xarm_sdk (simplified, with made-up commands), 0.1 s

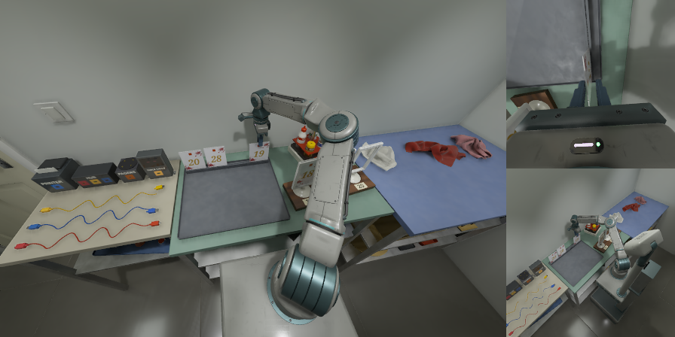R 669 -16 159, 0 -1 -100, 100 1 0, 19. Base. Camera 1 136 715, 66 -12 -74, -17 -98 0
arm.set_servo_cartesian([669.2, -15.7, 159.1, -179.8, 0.3, 90.7])
arm.set_gripper_position(149)
base.move(0.0, 0.0, 0.0)

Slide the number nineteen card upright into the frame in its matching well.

arm.set_servo_cartesian([669.3, -15.7, 158.9, -179.8, 0.3, 90.7])
arm.set_gripper_position(2)
base.move(-0.1, 0.0, 0.0)
